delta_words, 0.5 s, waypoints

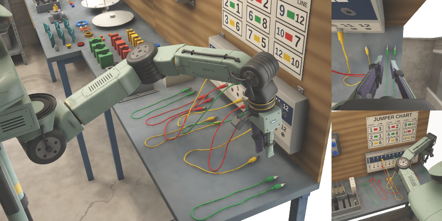R 206 700 820, 13 99 6, 39 1 -92, 18. Base. Camera 829, -5 56 83, 100 9 0

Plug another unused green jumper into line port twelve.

R right 8 down 110 away 3 tipaway 0 B500500500
